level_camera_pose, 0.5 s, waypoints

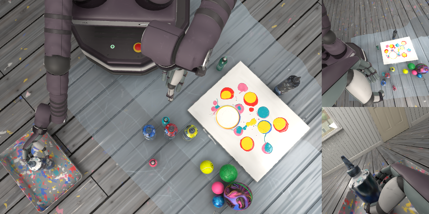R -576 1394 9, 28 42 -86, -95 0 -31, 53, tips 16 6 140, 21 74 141, 5 74 141, -12 71 136, -27 69 121. L 38 790 203, -8 83 -55, -37 -54 -76, 30, tips 15 -19 140, 21 -64 141, 4 -64 141, -12 -65 136, -28 -67 121. Camera 1505, 0 98 20, 100 0 0
R356848252528542414405500469053t500500500i500500500m500500500r500500500l500500500 L510698301492583445463446424030t500500500i500500500m500500500r500500500l500500500

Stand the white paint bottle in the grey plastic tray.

R356848252528542414405500469058t500497500i500503500m500503500r500503500l500503500 L510698301491583445463446424030
